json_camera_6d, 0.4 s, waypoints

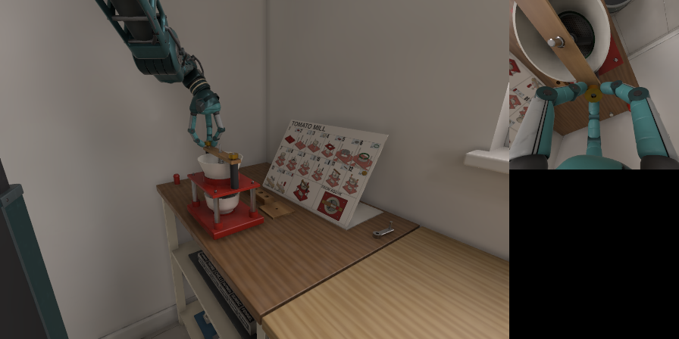R -150 -90 854, 2 95 32, -88 -14 46, 24, tips 0 -21 152, 18 10 152, -17 10 151. Base. Camera 420, -1 -95 -32
{"arm": {"position": [-0.150, -0.090, 0.854], "rotation": [-0.477, 0.293, -0.829, -0.879, -0.135, 0.458], "gripper": 0.024, "thumb": [0.000, -0.021, 0.152], "index": [0.018, 0.010, 0.152], "middle": [-0.017, 0.010, 0.151]}, "base": [0.000, 0.000, 0.000]}

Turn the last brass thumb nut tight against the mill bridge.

{"arm": {"position": [-0.150, -0.089, 0.853], "rotation": [0.153, 0.319, -0.935, -0.988, 0.057, -0.142], "gripper": 0.040, "thumb": [0.000, -0.030, 0.152], "index": [0.025, 0.015, 0.152], "middle": [-0.024, 0.014, 0.152]}, "base": [0.000, 0.000, 0.000]}
